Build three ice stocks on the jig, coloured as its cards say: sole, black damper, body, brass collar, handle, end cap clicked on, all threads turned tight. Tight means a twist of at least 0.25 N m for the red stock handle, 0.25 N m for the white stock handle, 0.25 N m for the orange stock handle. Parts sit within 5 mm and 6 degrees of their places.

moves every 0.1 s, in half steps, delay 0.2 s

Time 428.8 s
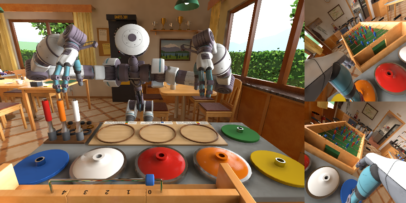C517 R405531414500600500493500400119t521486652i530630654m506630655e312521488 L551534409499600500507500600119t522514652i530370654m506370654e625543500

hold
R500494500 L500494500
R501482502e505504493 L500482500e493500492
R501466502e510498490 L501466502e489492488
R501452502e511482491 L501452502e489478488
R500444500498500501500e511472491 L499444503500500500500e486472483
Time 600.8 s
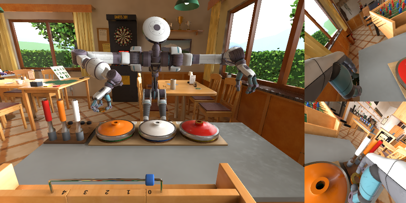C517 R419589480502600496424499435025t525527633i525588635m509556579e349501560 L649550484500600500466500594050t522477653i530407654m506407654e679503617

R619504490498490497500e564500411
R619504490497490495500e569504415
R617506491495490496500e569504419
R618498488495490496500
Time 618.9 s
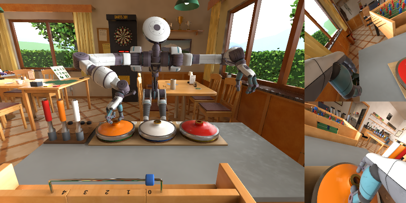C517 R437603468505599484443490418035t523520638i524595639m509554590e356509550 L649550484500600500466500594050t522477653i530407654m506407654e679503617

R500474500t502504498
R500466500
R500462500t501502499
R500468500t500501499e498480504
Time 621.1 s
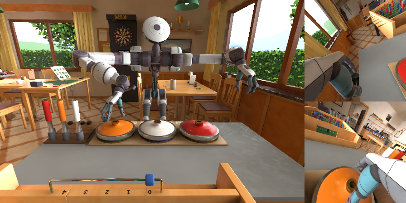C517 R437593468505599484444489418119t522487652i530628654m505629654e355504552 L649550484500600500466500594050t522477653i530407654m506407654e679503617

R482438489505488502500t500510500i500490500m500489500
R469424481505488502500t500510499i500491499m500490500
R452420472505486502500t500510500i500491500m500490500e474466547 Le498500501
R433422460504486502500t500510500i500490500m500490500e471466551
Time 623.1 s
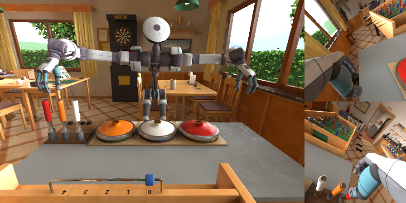C517 R354541447501600499483500401050t521523653i530593655m506593654e339493586 L649549484500600500466500594050t522477653i530407654m506407654e679503617

R464532502
R485530502501500502500
R496520500
hold
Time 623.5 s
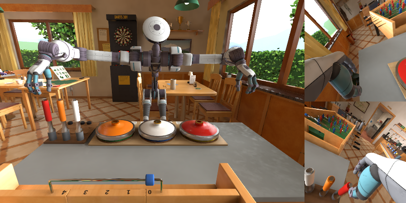C517 R345546448500600500483500401050t521523653i530593655m506593654e338495587 L649550484500600500466500594050t522477653i530407654m506407654e679503617

hold
R500500500
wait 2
R501510502
R502524503
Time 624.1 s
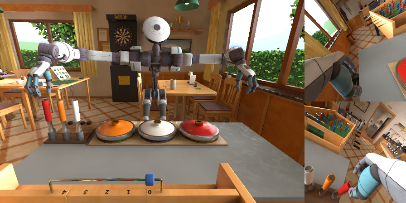C517 R345547448500600500483500401050t521523653i530593655m506593654e338495587 L649550484500600500466500594050t522477653i530407654m506407654e679503617

R502542503
R501552502
R498556501
R498548501
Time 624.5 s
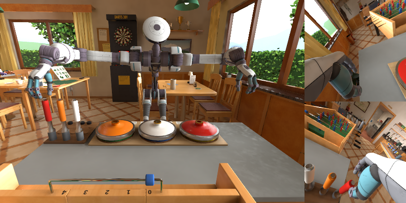C517 R345553448500600500483500401050t521523653i530593655m506593654e338497588 L649550484500600500466500594050t522477653i530407654m506407654e679503617

R500538500
R500526500t500502500i500498500m500498500
R500518500t500505500i500495500m500495500
R500510500t500508500i500491500m500492500
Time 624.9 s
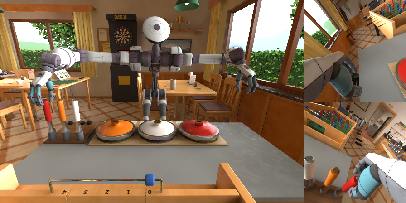C517 R345562449500600500483500401050t521523653i530593655m506593654e338499588 L649550484500600500466500594050t522477653i530407654m506407654e679503617

Rt500510500i500490500m500490500
Rt500511500i500489500m500489500
R500500500t500510500i500494500m500494500
Rt500498500i500499500m500499500
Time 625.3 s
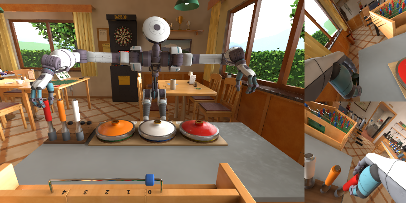C517 R345564448500600500483500401030t522533653i530583655m506583654e338499588 L649550484500600500466500594050t522477653i530407654m506407654e679503617

Rt501508498i500493498m500497499
Rt501518494i500487496m501494497
R500500500t502526491i500483494m501492496
R500494500t502524492
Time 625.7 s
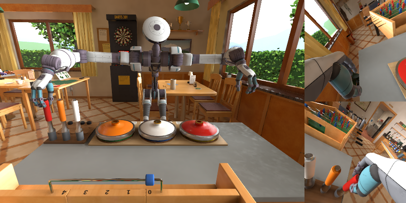C517 R345564448500600500483500401024t522535653i530579655m506579654e338499588 L649550484500600500466500594050t522477653i530407654m506407654e679503617

R500486500500498500500t502525492i499483494m500491497
R500470500500496500500
R500456500500496500500e502488503
R500432500500496500500e502482503
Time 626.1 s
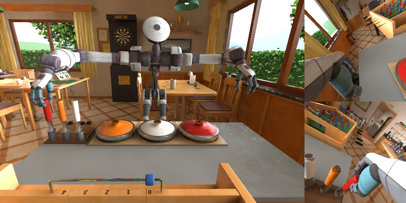C517 R345562449500600500484500401022t521536653i531579654m506579654e338499588 L649550483500600500466500594050t522477653i530407654m506407654e679503617

R505418493500496500500e504480491
R521426456500494500500e516472459
R542446416
R566470389500496500500
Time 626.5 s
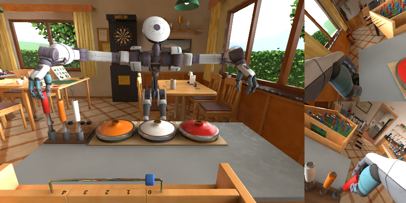C517 R346548446500600500487500401022t521536653i531578654m505579654e339495585 L649549484500600500466500594050t522477653i530407654m506407654e679503617

R585490394501496502500
R606496424498494501500
R624494459498494501500e530478448
R636492492
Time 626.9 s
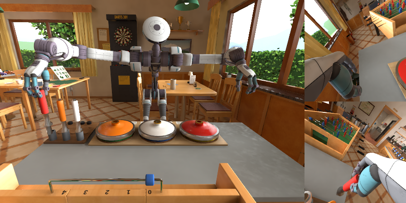C517 R362545425500600501491501400022t521536653i531578654m505579654e348490565 L649550483500600500466500594050t522477653i530407654m506407654e679503617

R638490509498496501500
R637494519500496500500t504525492m501491497
R637496523500494500500e514484480
R637496526e518480476
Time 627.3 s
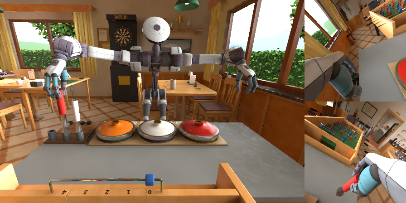C517 R390544426500600500494500400022t521536653i531578654m505579654e351486559 L649549484500600500466500594050t522477653i530407654m506407654e679503617

R636494529499494498500e521482472
R636494529502494499500e525484467
R636492529502494499500e531478462
R637494526e535480457
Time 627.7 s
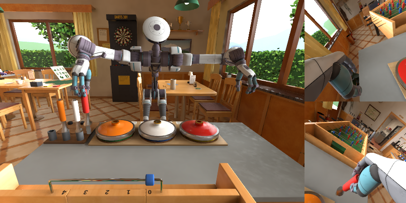C517 R417543431500600500498500400022t522536653i531578654m506579654e355483554 L649550484500600500466500594050t522477653i530407654m506407654e679503617

R637494526500496500500e541476454
R637496526500494500500e546476451
R636494529502494499500e553476447
R636494529502496499500e560478443
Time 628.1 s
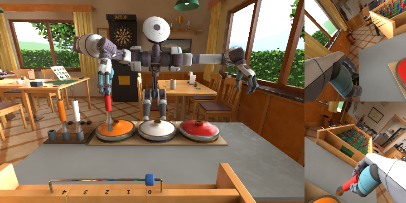C517 R445542436499600500501500400022t522536653i531578654m506579654e364478544 L649550483500600500466500594050t522477653i530407654m506407654e679503617

R638492528501496497500e564478443
R637494526499494498500e570480442
R636494529500494500500e576476443
R636494529500494500500e582480442
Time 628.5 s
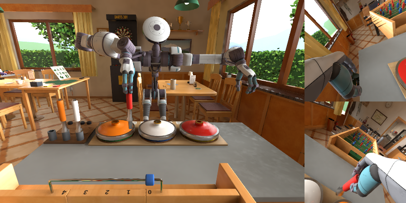C517 R473541442500600500504500400022t522536653i531578654m506579654e377474533 L649550484500600500466500594050t522477653i530407654m506407654e679503617

R636492529e586482444
R635494527500496500500e596480446
R635496527500494500500e598484449
R637494526e602482453
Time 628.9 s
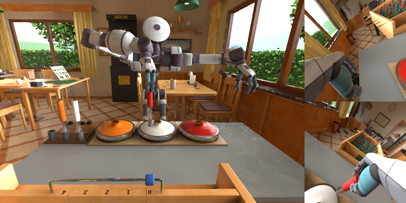C517 R501541447500600500507500400022t522536653i531578654m506579654e395470521 L649550484500600500466500594050t522477653i530407654m506407654e679503617

R636494529499496498500e604488457
R636492529499494498500e609490461
R636492529e614492465
R636494529500494500500e621490470
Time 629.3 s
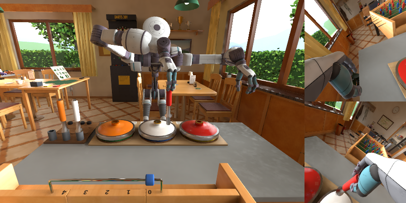C517 R529540453500600500511500401022t522536653i531578654m506579654e416467512 L649550484500600500466500594050t522477653i530407654m506407654e679503617

R633494528e618494477
R617494523499494498500e601498484
R596496519e584502489
R570494513499496498500e562498495
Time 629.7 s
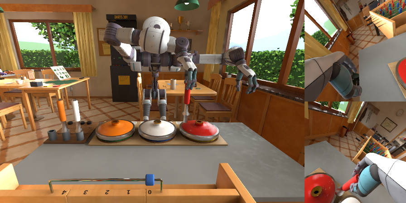C517 R556539458500600500514501401022t522536653i531578654m506579654e440466507 L649550484500600500466500594050t522477653i530407654m506407654e679503617

R550496511499494498500
R532496507
R519498505
Ri499484495m501490496
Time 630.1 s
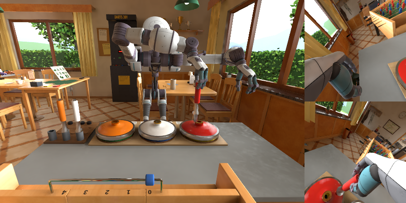C517 R567539460500600500517500402022t522536653i531578654m506579654e450466506 L649550484500600500466500594050t522477653i530407654m506407654e679503617

R503498501500498500500
hold
R500498500500500500500
hold
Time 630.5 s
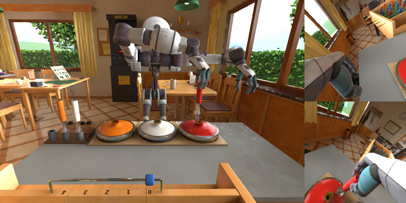C517 R569539460500600500518500402022t522536653i531578654m506579654e451466506 L649550484500600500466500594050t522477653i530407654m506407654e679503617

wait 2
R507498512
R517500522
R530502536498500501500
R534504540
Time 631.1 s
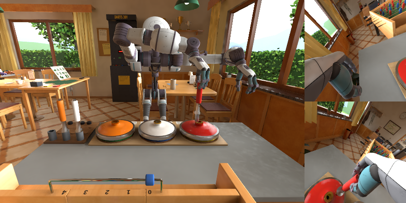C517 R569539462500600500518500402022t522536653i531578654m506579654e452466506 L649550483500600500466500594050t522477653i530407654m506407654e679503617

R530504536499500503500
R521506525499500503500
R510508513
R502512503
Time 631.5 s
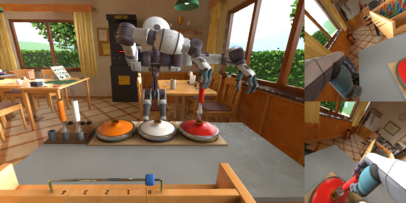C517 R576540469499600499518499402022t522536653i531578654m506579654e458465506 L649550484500600500466500594050t522477653i530407654m506407654e679503617

R500510500
R500510500
R501508502
R501508502
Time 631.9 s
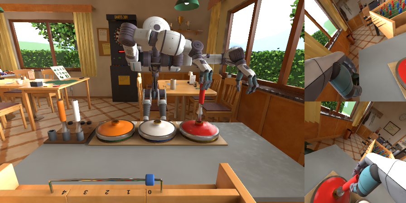C517 R576543469499600499518499402022t522536653i531578654m506579654e459466506 L649550483500600500466500594050t522477653i530407654m506407654e679503617

hold
R500500500
hold
hold
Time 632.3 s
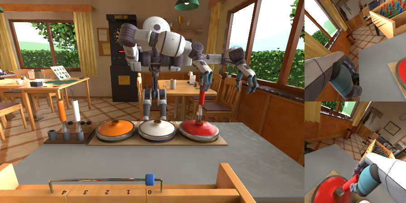C517 R576544470499600499518499402022t522536653i531578654m506579654e459467506 L649550484500600500466500594050t522477653i530407654m506407654e679503617

R500508500
R500518500
R498530501
R500532500
R500530500
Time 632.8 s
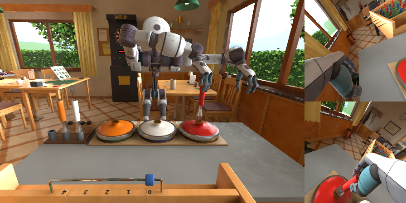C517 R577547470499600499518499402022t522536653i531578654m506579654e459469505 L649550484500600500466500594050t522477653i530407654m506407654e679503617

R500522500t502519495i499488497m500492497
R498514501t501506499i499496499m500497499
R498506501t500499500i500501500m500501500
hold
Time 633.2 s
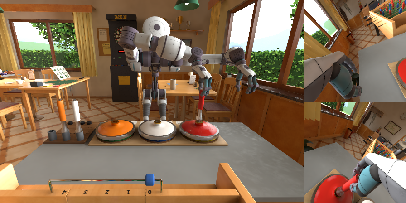C517 R577553469499600499518499402023t522536653i531579655m506579654e460472504 L649550484500600500466500594050t522477653i530407654m506407654e679503617

Ri500501500m500501500
R500496500t500500499m500501500
Rt500498500i500503500m500503500
Rt500493500i500507500m501508500
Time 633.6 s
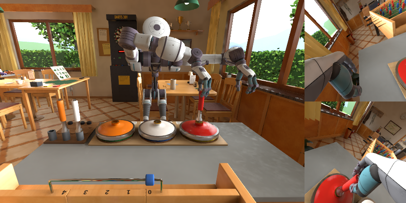C517 R576553470499600499518499402027t522534653i531581655m506581655e460472504 L649550484500600500466500594050t522477653i530407654m506407654e679503617

Rt499490500i500510499m500510499
Ri499508500
Rm500504500
Rt500499500
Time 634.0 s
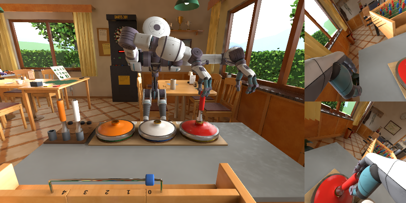C517 R576553470499600499518499402046t521525653i530590654m506591654e460472505 L649550484500600500466500594050t522477653i530407654m506407654e679503617

R500496500i500501500
R500486500t500499500i500501500m500501500
R500470500500502500500
R500452500500504500500
R500434500500504500500
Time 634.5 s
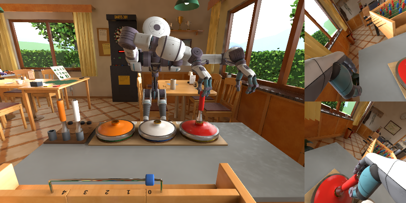C517 R576551469499600499518499402049t521523653i530593655m506593654e459470505 L649550484500600500466500594050t522477653i530407654m506407654e679503617

R500414500500504500500e498450517
R498400501500504500500
R488390500500504500500
R476390498500506500500
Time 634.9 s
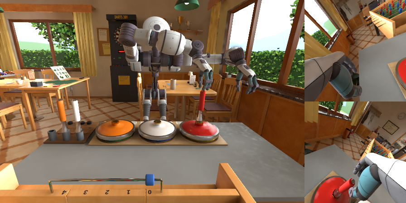C517 R576536469499600499515499401050t521523653i530593655m506593654e459461508 L649550483500600500466500594050t522477653i530407654m506407654e679503617

R452398493
R431412491500504500500
R406440489500504500500
R392466488501506502500
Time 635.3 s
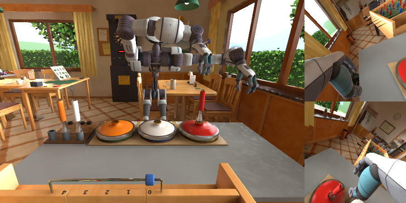C517 R570515469499600499512499401050t521523653i530593655m506593654e450452512 L649550484500600500466500594050t522477653i530407654m506407654e679503617

R384494485501506502500e397494517
R384508485
R384520485502504499500
R384524485503506501500
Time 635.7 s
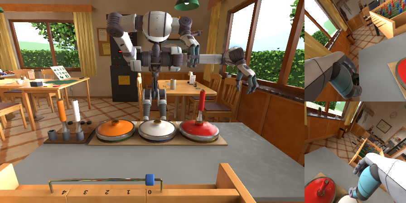C517 R548509466499600498508498400050t521523653i530593655m506593654e429450515 L649550484500600500466500594050t522477653i530407654m506407654e679503617

R384524485501506502500
R385524487501504502500e402520530
R385524487500504500500e401522536
R386524486500506500500e406524537
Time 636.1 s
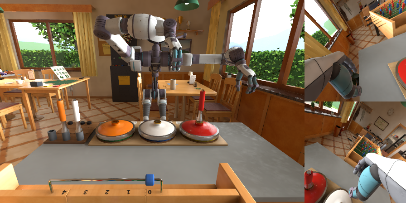C517 R524514464499600499505499400050t521523653i530593655m506593654e408456520 L649550484500600500466500594050t522477653i530407654m506407654e679503617

R385524487e411524541
R385526487503504501500
R385524484503506501500
R386524486
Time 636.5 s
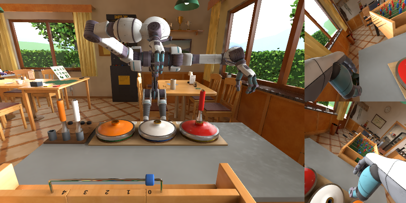C517 R500519461500600499502499400050t521523653i530593655m506593654e389461529 L649550484500600500466500594050t522477653i530407654m506407654e679503617

R385524487500504500500e420532554
R385524487500506500500e422532558
R385522487e430532558
R385526487501506502500e434534558
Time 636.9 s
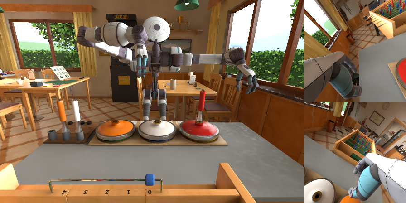C517 R477524459500600500498500400050t521523653i530593655m506593654e372468539 L649550483500600500466500594050t522477653i530407654m506407654e679503617

R384524485e436534562
R386524486500504500500e441536561
R385524487500506500500e447534560
R385524487500506500500e451534560
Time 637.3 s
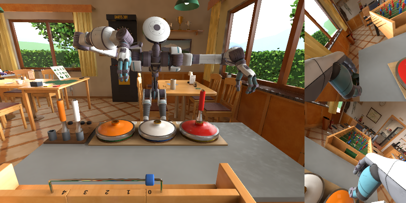C517 R453529456500600500495500400050t521523653i530593655m506593654e359475552 L649550484500600500466500594050t522477653i530407654m506407654e679503617

R384524485500506500500e456534557
R385524484e459532558
R386524486498504501500e464530555
R385526487498506501500e468530553
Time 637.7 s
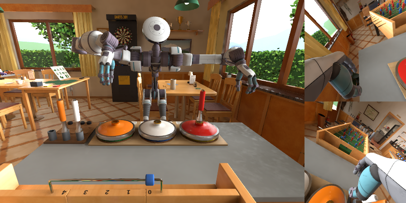C517 R430534453500600500491500400050t521523653i530593655m506593654e350482564 L649549484500600500466500594050t522477653i530407654m506407654e679503617

R385526487500506500500e472530548
R387528488500504500500e476526546
R397528489500504500500
R411526489500506500500
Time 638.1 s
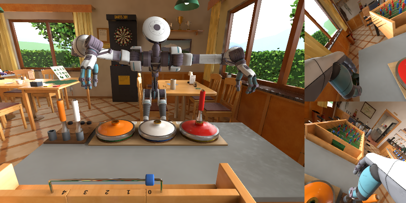C517 R406539451500600500488500401050t521523653i530593655m506593654e344488574 L649550484500600500466500594050t522477653i530407654m506407654e679503617

R431526491
R452524493499504503500
R474520499499504503500
R490516499500504500500
